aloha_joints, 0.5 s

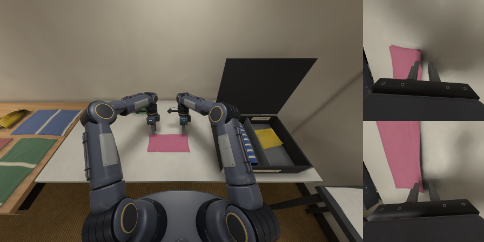R joints -14 73 10 49 -19 90 -61, 532 -12 28, -41 -1 -91, 91 0 -41, 25. L joints 9 61 23 63 -36 86 113, 536 184 32, -36 0 -93, 93 1 -36, 24. Torso joints 495. Base. Head 0 49. Camera 53 1 686, 66 0 -75, 0 -100 0
[0.158, 1.064, 0.401, 1.099, -0.624, 1.507, 1.966, 0.22, -0.243, 1.266, 0.175, 0.851, -0.330, 1.565, -1.066, 0.23, 0.495, 0.000, 0.000, 0.000, 0.001, 0.851]

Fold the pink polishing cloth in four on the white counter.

[0.202, 0.872, 0.452, 1.301, -0.724, 1.295, 1.938, 0.31, -0.283, 1.072, 0.150, 1.098, -0.394, 1.304, -0.980, 0.27, 0.495, 0.000, 0.000, 0.000, -0.002, 0.850]
